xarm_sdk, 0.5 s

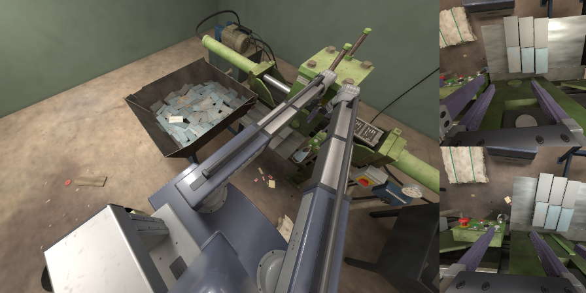R 769 60 914, 0 0 -100, 0 100 0, 80. L 793 170 914, 0 0 -100, 0 100 0, 80. Camera 5 49 1596, 33 36 -87, 74 -67 0
right.set_servo_cartesian([769.0, 60.3, 914.1, -180.0, 0.0, 180.0])
right.set_gripper_position(850)
left.set_servo_cartesian([793.4, 170.3, 914.0, -180.0, -0.1, 180.0])
left.set_gripper_position(850)

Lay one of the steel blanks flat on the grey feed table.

right.set_servo_cartesian([735.7, 50.2, 914.5, -180.0, 0.0, 180.0])
left.set_servo_cartesian([772.0, 199.8, 914.3, -176.1, 1.3, 187.0])
left.set_gripper_position(744)
